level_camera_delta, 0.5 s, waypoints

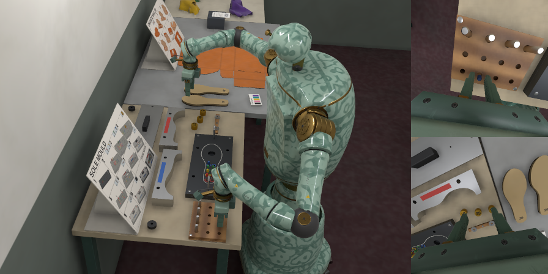R -32 1109 1786, 0 100 0, 24 0 97, 52. L 96 1222 1105, 0 100 0, 8 0 100, 23. Base. Camera 1262, 2 61 79, 100 -4 0

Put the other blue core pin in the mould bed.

R548585471499427500500 L500503500500500500477 B500500500
